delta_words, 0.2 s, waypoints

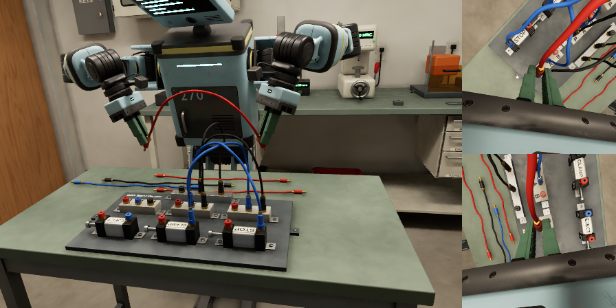R -245 249 845, 37 93 -7, -21 1 -98, 12. L 64 232 745, -35 93 -13, -35 0 94, 12. Base. Camera 478, -2 34 94, 100 6 0

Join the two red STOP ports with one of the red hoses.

R right 26 down 31 near 16 tipnear 2 tipright 8 close 12 L left 28 down 31 near 33 tipnear 3 ccw 4 tipleft 8 close 12 B500500500
